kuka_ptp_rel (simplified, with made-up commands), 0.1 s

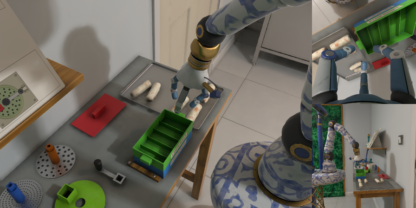R joints 6 4 -13 134 20 36 -71, 395 -63 136, 18 13 -97, 78 58 23, 50, tips 0 -33 146, 29 17 147, -28 17 147. Torso joints 523. Base. Camera 143 491 754, 37 -59 -72, -85 -52 -1

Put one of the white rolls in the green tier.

PTP_REL {A1 -0.36, A2 2.58, A3 -1.47, A4 -1.19, A5 -2.51, A6 -0.41, A7 7.12}
GRIP(50.1)
